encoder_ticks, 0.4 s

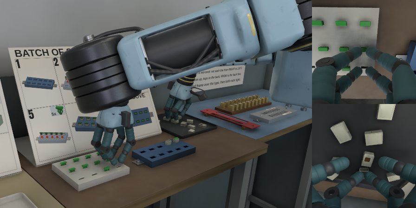R joints 39 58 -55 96 58 -72 -59, 502 -320 20, 21 0 -98, -4 100 0, 37, tips 19 -26 111, 19 27 111, -19 8 128, -19 -8 129. L joints 63 33 -83 96 -113 85 -43, 452 103 36, 0 0 -100, -28 -96 0, 5, tips 19 10 131, 19 -11 131, -19 -10 131, -19 10 131. Torso joints 738. Base. Camera 2 727 394, 46 -84 -27, -86 -50 8
2497,2711,1417,3144,2710,1228,1377,37,19,-26,111,19,27,111,-19,8,128,-19,-8,129,2767,2420,1099,3142,757,3010,1556,5,19,10,131,19,-11,131,-19,-10,131,-19,10,131,738,0,0,2048

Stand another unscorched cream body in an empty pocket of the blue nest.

2485,2770,1404,3298,2677,1214,1346,36,19,-26,111,19,26,110,-19,3,126,-19,-3,127,2767,2421,1099,3144,757,3010,1557,4,19,10,131,19,-11,131,-19,-11,131,-19,10,131,738,0,0,2048
